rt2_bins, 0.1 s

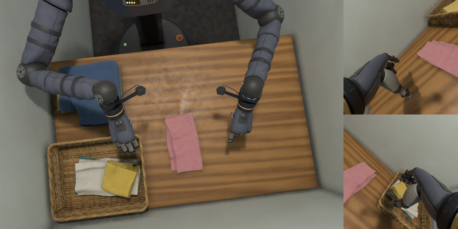R 591 -91 262, 20 4 -98, 96 18 20, 65, tips 15 7 124, 21 87 125, 4 87 125, -13 88 121, -28 90 109. L 609 290 165, 18 -5 -98, -95 27 -18, 72, tips 15 13 123, 16 -105 124, 6 -43 74, -10 -40 66, -21 -39 59. Base. Camera 617 47 1169, -9 1 -100, 13 99 0

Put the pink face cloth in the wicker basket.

0 128 128 128 128 128 128 81 128 128 128 128 128 128 128 128 128 128 128 128 128 128 128 125 135 130 129 127 126 65 128 128 128 128 128 128 128 128 128 128 128 128 128 128 128 128 128 128
